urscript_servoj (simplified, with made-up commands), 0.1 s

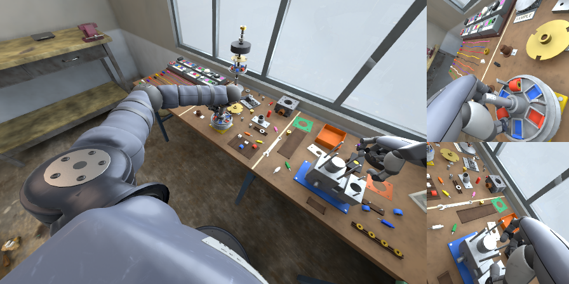R joints 89 59 -82 118 72 -66 37, 521 -189 1024, 0 0 -100, 91 42 0, 25, tips 16 19 106, 16 75 108, 6 43 74, -10 40 66, -22 39 59. L joints 73 45 -85 83 42 -93 89, 601 370 861, -17 13 -98, -60 -80 0, 9, tips 15 -29 124, 16 -62 125, 7 -45 63, -11 -42 56, -22 -42 51. Torso joints 679. Base. Head 35 52. Camera 111 44 1384, 50 36 -79, 58 -81 0
right: servoj([1.5592, 1.0369, -1.4260, 2.0584, 1.2551, -1.1576, 0.6451])
right: rq_move(188)
right: set_thumb([0.016, 0.019, 0.106])
right: set_index([0.016, 0.075, 0.108])
right: set_middle([0.006, 0.043, 0.074])
right: set_ring([-0.010, 0.040, 0.066])
right: set_little([-0.022, 0.039, 0.059])
left: servoj([1.2667, 0.7865, -1.4887, 1.4491, 0.7267, -1.6274, 1.5555])
left: rq_move(230)
left: set_thumb([0.015, -0.029, 0.124])
left: set_index([0.016, -0.062, 0.125])
left: set_middle([0.007, -0.045, 0.063])
left: set_ring([-0.011, -0.042, 0.056])
left: set_little([-0.022, -0.042, 0.051])
set_torso([0.679])
set_base([0.000, 0.000, 0.0000])
set_head([0.6185, 0.9076])

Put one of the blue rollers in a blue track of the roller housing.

right: rq_move(187)
right: set_thumb([0.016, 0.018, 0.106])
right: set_index([0.017, 0.075, 0.107])
left: servoj([1.2802, 0.7941, -1.4794, 1.4627, 0.7338, -1.6457, 1.5454])
left: rq_move(228)
left: set_thumb([0.015, -0.030, 0.124])
left: set_index([0.015, -0.064, 0.125])
left: set_middle([0.007, -0.044, 0.069])
left: set_ring([-0.011, -0.040, 0.062])
left: set_little([-0.021, -0.040, 0.056])
set_base([0.000, 0.000, -0.0001])
